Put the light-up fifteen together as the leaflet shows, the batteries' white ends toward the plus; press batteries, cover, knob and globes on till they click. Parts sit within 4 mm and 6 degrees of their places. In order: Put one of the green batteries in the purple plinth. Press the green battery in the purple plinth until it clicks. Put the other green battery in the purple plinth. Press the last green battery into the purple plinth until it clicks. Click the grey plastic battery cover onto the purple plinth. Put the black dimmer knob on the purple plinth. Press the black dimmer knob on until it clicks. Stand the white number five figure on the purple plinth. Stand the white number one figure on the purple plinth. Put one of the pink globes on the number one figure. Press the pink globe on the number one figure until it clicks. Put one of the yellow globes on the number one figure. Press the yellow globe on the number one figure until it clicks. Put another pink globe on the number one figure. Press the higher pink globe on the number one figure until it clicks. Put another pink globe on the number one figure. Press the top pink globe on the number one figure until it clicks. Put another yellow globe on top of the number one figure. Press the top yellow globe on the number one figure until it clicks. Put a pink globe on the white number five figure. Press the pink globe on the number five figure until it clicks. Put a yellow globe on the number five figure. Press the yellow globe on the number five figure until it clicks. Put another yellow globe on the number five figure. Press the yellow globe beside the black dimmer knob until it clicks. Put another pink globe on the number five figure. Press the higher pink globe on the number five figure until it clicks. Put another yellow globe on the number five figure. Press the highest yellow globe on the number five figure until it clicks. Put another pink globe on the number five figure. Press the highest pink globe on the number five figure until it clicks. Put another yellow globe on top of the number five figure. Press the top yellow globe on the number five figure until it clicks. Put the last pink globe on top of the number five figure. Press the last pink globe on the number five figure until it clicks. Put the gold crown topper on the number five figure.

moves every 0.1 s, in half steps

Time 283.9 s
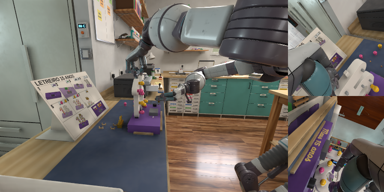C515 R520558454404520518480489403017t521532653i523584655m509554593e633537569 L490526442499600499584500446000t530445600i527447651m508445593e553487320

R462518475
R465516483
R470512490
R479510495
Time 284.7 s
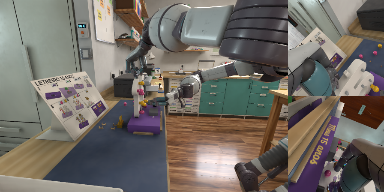C515 R510563450404519518480489403017t521532653i523584655m509554593e625542564 L490526442499600499584500446000t530445600i527447651m508445593e553487320

hold
R494498499
R486496500e488490498
R484496500
R484496500
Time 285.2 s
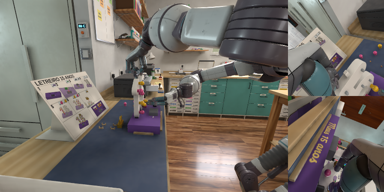C515 R509562450404519518479489403018t521531654i523584655m509554593e624541564 L490526442499600499584500446000t530445600i527447651m508445593e553487320

R478498503
R476498503t500503499
R476500503
hold
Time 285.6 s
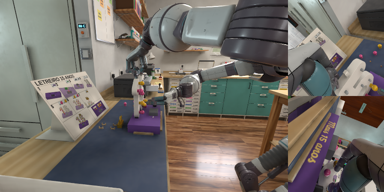C515 R508562450404519520478489403020t522529653i523584655m509554593e623541563 L490525442499600499584501446000t530445600i527445652m508445593e553487320

Rt499505500
Rt499506500
R480500505
R492502503t499507500
R504502501
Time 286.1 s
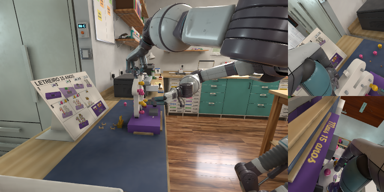C515 R508562450404519520477489403018t522531653i523584655m509554593e623541563 L490525442499600499584501446000t530445600i527445652m508445593e553487320

R516502498t499506499
R526500496
R522498497t500499500
Rt500496500
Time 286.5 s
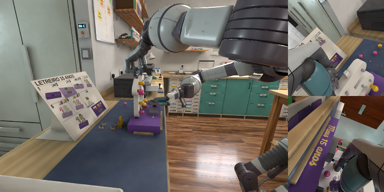C515 R512562450404519518479489403013t521536653i523584655m509554593e625542564 L490526442499600499584500446000t530445600i527447651m508445593e553487320

hold
hold
hold
R511486509492504487500
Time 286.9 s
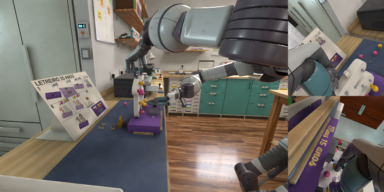C515 R512562450404519518480489403016t521533653i523584655m509554593e625542564 L490526442499600499584500446000t530445600i527447651m508445593e553487320

R521474521484510472500t501502500i500499500
R521468537475516455500t501506499i500494499m500500498e506422527
R519472548470518444500t501501500i500499500m499500500
R511476561469520440500t500498500m500500501
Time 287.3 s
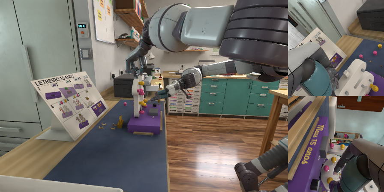C515 R516558457416549521466480408011t522536652i523580654m509554592e627528569 L490526442499600499584500446000t530445600i527447651m508445593e553487320

R501486566467520440500t500497501m500500501
R490490574468518442500
R478492586470518446500
R469490593473518449500
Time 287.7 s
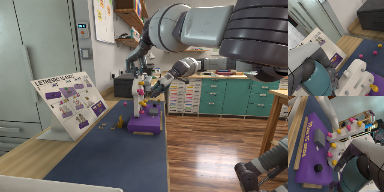C515 R516557473446583515445479419015t522533653i523583655m509554593e632514573 L490526442499600500584501446000t530445600i527447651m508445593e553487320

R464494600473516449500
R460498605473516449500e498490500
R455506609473516451500e489506495
R450516614471516452500
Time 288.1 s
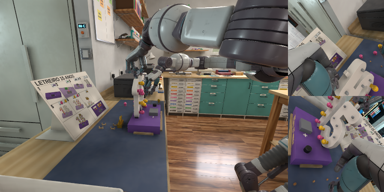C515 R510557492476597503431485429015t522533653i523583655m509554593e632511574 L490526442499600500584501446000t530445600i527447651m508445593e553488320

R449528612473516453500
R454546601478514459500
R464554574486510472500
R481562539494506485500e476520485
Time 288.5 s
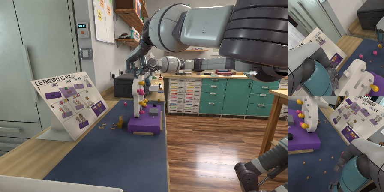C515 R500566515508598484421497439015t522533653i523583655m509554593e623516569 L490526442499600499584500446000t530445600i527447651m508445593e553487320

R494556513e491514493
R500542502
R502526500
hold
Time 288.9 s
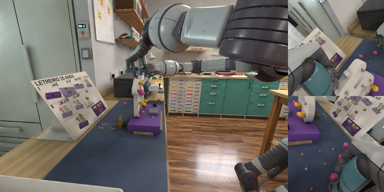C515 R499576517510598483420498440015t522533653i523583655m509554593e622519568 L490526442499600499584500446000t530445600i527447651m508445593e553487320

hold
hold
hold
R504498497
R506496497
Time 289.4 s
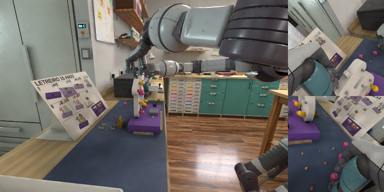C515 R499576517510598484420498440015t522533653i523583655m509554593e622519568 L490526442499600499584500446000t530445600i527447651m508445593e553487320

R506496497
hold
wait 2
Rt500504500i500498500
Rt500506500i500496500
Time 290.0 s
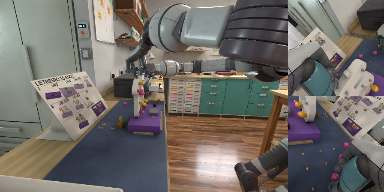C515 R500576516510598484420498440015t522534653i523582655m509554593e623519568 L490526442499600499584500446000t530445600i527447651m508445593e553487320

hold
Rt499505500i500496500
Rt499504500i500496500
Rt500504500i501496500
